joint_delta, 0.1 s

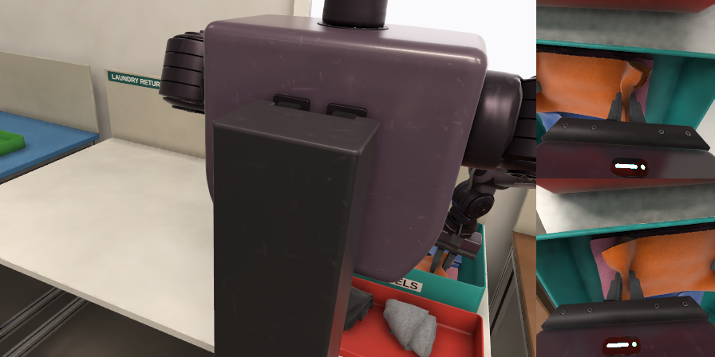R joints 64 44 -91 88 -61 -15 128, 480 -189 875, 6 13 -99, -1 99 13, 11. L joints 69 15 -99 75 -62 -15 147, 480 -3 875, 6 -13 -99, 1 99 -13, 11. Torso joints 859. Base. Camera -450 -121 1498, 83 35 -44, 41 -91 5

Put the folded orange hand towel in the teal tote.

R496497498493502500495495 L496495497489498501497495 B500500500
